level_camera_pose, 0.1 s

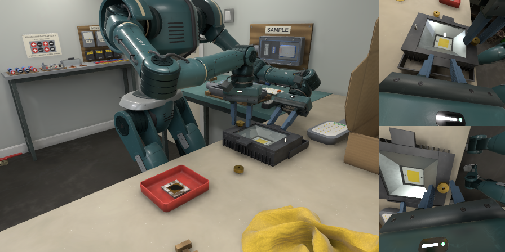R 157 311 798, 1 100 -1, -87 1 49, 38. L 272 324 790, -63 57 -53, -64 0 77, 39. Base. Camera 375, -1 37 93, 100 3 0
R539578449501600499413501549038 L568581447437557447436500577039 B500500500

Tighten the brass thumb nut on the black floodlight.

R539574449501600499412501548038 L568581447437557447435500576000
